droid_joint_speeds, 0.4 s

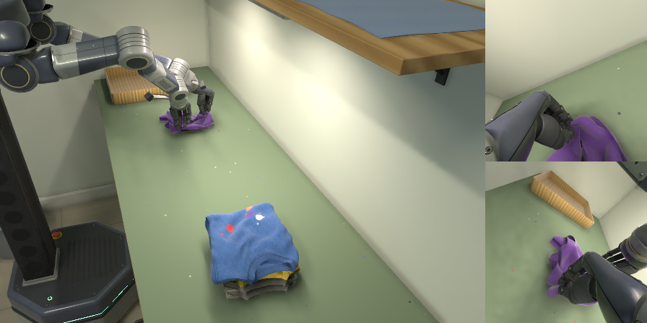R joints 5 95 -138 68 -12 23 108, 514 43 818, 0 0 -100, 18 98 0, 0, tips 15 38 125, 22 52 126, 5 50 125, -13 47 122, -28 48 109. L joints 15 63 -78 60 24 -75 78, 650 120 826, 1 0 -100, -88 -47 -1, 0, tips 15 -32 124, 21 -47 125, 4 -46 125, -13 -47 122, -28 -49 109. Torso joints 568. Base. Camera 336 -1324 1563, 26 79 -56, 95 -31 1

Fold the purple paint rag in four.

[0.02, 0.07, 0.01, 0.07, -0.02, 0.01, 0.03, 1.00, 0.000, 0.000, 0.000, 0.000, 0.000, 0.000, 0.000, 0.000, 0.000, 0.000, 0.000, 0.000, 0.000, 0.000, 0.000, 0.00, 0.00, 0.00, 0.00, 0.00, 0.00, 0.00, 1.00, 0.000, 0.000, 0.000, 0.000, 0.000, 0.000, 0.000, 0.000, 0.000, 0.000, 0.000, 0.000, 0.000, 0.000, 0.000, 0.000, 0.000, 0.000, 0.000]
